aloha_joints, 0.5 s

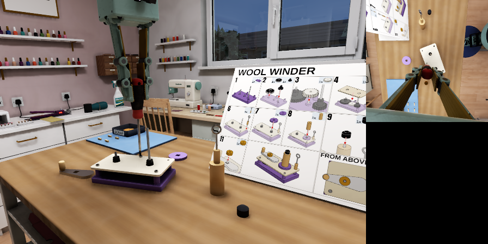R joints -9 26 117 0 37 117, 664 104 220, 0 0 -100, -95 31 0, 31. Torso joints 160. Base. Camera 208 -296 270, 84 49 -22, 50 -87 -4
[-0.164, 0.447, 2.042, -0.001, 0.653, 2.046, 0.17, 0.160, 0.000, 0.000, 0.000]

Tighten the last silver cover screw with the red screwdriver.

[-0.163, 0.450, 2.036, 0.000, 0.656, 1.228, 0.00, 0.160, 0.000, 0.000, 0.000]
